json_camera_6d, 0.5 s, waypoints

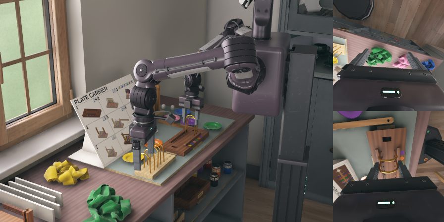R 115 49 2259, -3 95 32, 87 18 -46, 53. L -71 150 1506, 0 93 37, -31 35 -88, 110. Base. Camera 973, 0 -93 -36
{"right": {"position": [0.115, 0.049, 2.259], "rotation": [0.494, -0.264, 0.829, 0.869, 0.180, -0.460], "gripper": 0.053}, "left": {"position": [-0.071, 0.150, 1.506], "rotation": [0.949, 0.115, -0.292, -0.314, 0.346, -0.884], "gripper": 0.110}, "base": [0.000, 0.000, 0.000]}

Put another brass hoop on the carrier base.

{"right": {"position": [0.115, 0.056, 2.261], "rotation": [0.494, -0.263, 0.829, 0.869, 0.180, -0.461], "gripper": 0.044}, "left": {"position": [-0.071, 0.150, 1.506], "rotation": [0.949, 0.116, -0.292, -0.314, 0.346, -0.884], "gripper": 0.110}, "base": [0.000, 0.000, 0.000]}
